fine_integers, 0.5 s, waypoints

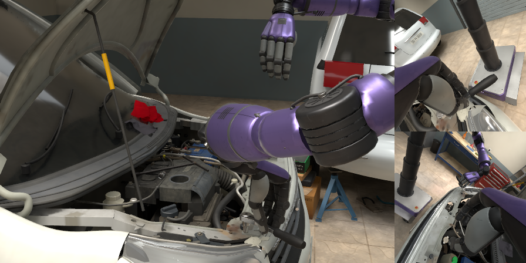R 599 -560 391, 1 0 -100, -1 100 0, 60, tips 26 38 217, 37 125 219, 7 125 219, -22 126 213, -48 130 191. L 562 192 68, -6 2 -100, 65 76 -3, 9, tips 27 -63 218, 36 -98 220, 7 -98 219, -22 -98 213, -48 -95 191. Camera 442 1545 726, 23 -93 -27, -97 -24 1
59866,-55979,39142,-108,31359,-5,6019,2622,3829,21745,3690,12467,21899,651,12469,21932,-2157,12570,21287,-4838,12959,19071,56216,19195,6757,-10583,-28900,52,913,2674,-6287,21802,3575,-9804,22041,734,-9837,21944,-2159,-9847,21276,-4809,-9526,19137

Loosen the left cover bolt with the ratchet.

59860,-55998,39136,-106,31357,2,6029,2635,3752,21732,3688,12470,21896,656,12432,21930,-2154,12651,21315,-4868,12921,19120,55698,18386,6669,-9114,-29389,42,0,2897,-9501,20604,3468,-7329,21046,745,-9186,21650,-2170,-9640,21106,-4809,-9605,19139
